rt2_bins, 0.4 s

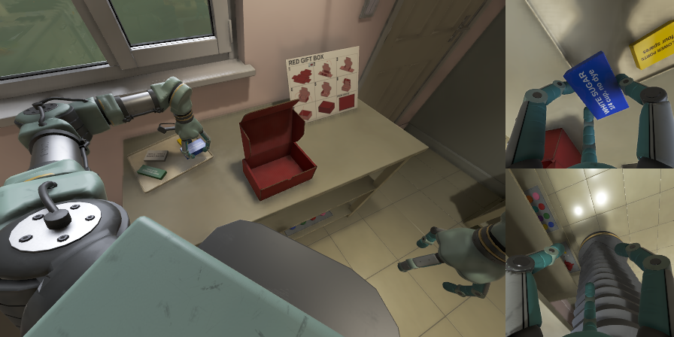R 349 -279 129, 0 0 -100, -100 -5 0, 85, tips 0 -51 147, 44 25 146, -43 25 146. L 438 472 73, 1 0 -100, 39 92 0, 60, tips 0 51 150, 26 -17 146, -26 -17 146. Base. Head 27 52. Camera 92 36 595, 55 29 -79, 46 -89 0

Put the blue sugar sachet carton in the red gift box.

0 128 128 128 128 128 128 103 128 128 128 128 128 128 128 128 128 103 54 145 129 129 113 174 128 128 128 128 128 128 128 128 128 128 128 128 128 128
